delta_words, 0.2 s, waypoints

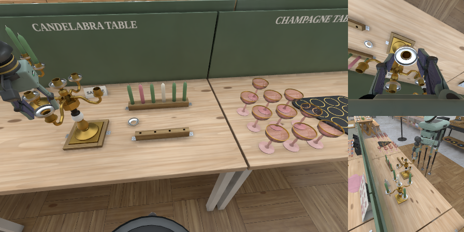R -411 325 369, -9 98 17, -89 0 -46, 56. Base. Camera 1353, 0 70 71, 100 0 0

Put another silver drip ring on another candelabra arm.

R left 3 down 4 away 3 tipaway 0 close 4 B500500500
